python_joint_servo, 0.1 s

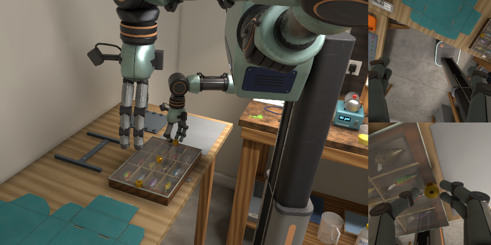R joints -29 20 120 17 -89 135, 260 -302 55, 0 0 -100, -58 -82 1, 33, tips 0 -25 145, 12 25 146, -12 25 147. L joints 11 117 140 -63 78 -46, 314 327 461, 0 0 -100, 0 -100 0, 126, tips 0 75 145, 12 -74 147, -12 -74 147. Torso joints 934. Base. Camera 230 903 763, 0 -89 -46, -100 -3 7
right.servo_j([-0.513, 0.345, 2.094, 0.295, -1.559, 2.355])
right.gripper.move(0.033)
right.move_thumb(0.000, -0.025, 0.145)
right.move_index(0.012, 0.025, 0.146)
right.move_middle(-0.012, 0.025, 0.147)
left.servo_j([0.199, 2.042, 2.438, -1.105, 1.358, -0.803])
left.gripper.move(0.126)
left.move_thumb(0.000, 0.075, 0.145)
left.move_index(0.012, -0.074, 0.147)
left.move_middle(-0.012, -0.074, 0.147)
torso.move(0.934)
base.move(0.000, 0.000, 0.000)

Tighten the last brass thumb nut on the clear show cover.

right.servo_j([-0.519, 0.352, 2.097, 0.307, -1.553, 1.871])
right.move_thumb(0.000, -0.026, 0.146)
right.move_index(0.012, 0.024, 0.146)
left.servo_j([0.198, 2.045, 2.438, -1.103, 1.356, -0.803])
